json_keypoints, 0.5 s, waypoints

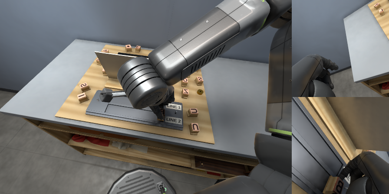R 319 -149 918, -30 -27 -91, 89 -43 -17, 14, tips 15 27 124, 15 67 125, 6 45 63, -10 43 56, -22 42 51. L 393 402 1106, 0 0 -100, -98 17 0, 72, tips 15 12 123, 15 -106 124, 6 -43 75, -10 -40 67, -21 -39 60. Base. Head -17 45. Camera 140 -22 1273, 57 -21 -79, -29 -96 4
{"right": {"points": [355.9, -117.0, 1028.0, 304.5, -141.9, 921.1, 334.3, -156.4, 915.5], "thumb": [14.5, 27.3, 124.4], "index": [15.1, 67.4, 124.8], "middle": [6.4, 44.7, 63.1], "ring": [-10.3, 42.9, 56.0], "little": [-22.0, 41.7, 50.7]}, "left": {"points": [393.2, 401.4, 1226.3, 348.1, 409.8, 1106.3, 438.5, 394.0, 1106.3], "thumb": [15.1, 12.3, 123.0], "index": [15.3, -105.6, 123.7], "middle": [6.3, -43.4, 74.7], "ring": [-9.8, -39.7, 66.6], "little": [-21.3, -38.6, 59.6]}, "base": [0.0, 0.0, 0.000], "head": [-0.298, 0.780]}

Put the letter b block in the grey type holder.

{"right": {"points": [355.9, -121.3, 1019.3, 310.5, -149.1, 911.3, 328.3, -157.7, 907.9], "thumb": [15.2, 38.4, 121.9], "index": [16.5, 56.7, 122.1], "ring": [-10.5, 43.2, 55.9], "little": [-21.5, 41.7, 50.5]}, "left": {"points": [393.0, 401.1, 1226.6, 347.7, 409.9, 1106.7, 437.8, 394.0, 1106.4], "thumb": [15.1, 12.0, 123.1], "index": [15.6, -105.7, 124.2], "middle": [6.3, -43.1, 74.8], "ring": [-10.6, -40.1, 67.1], "little": [-20.6, -38.5, 59.5]}, "base": [-0.3, 0.3, 0.000], "head": [-0.297, 0.778]}
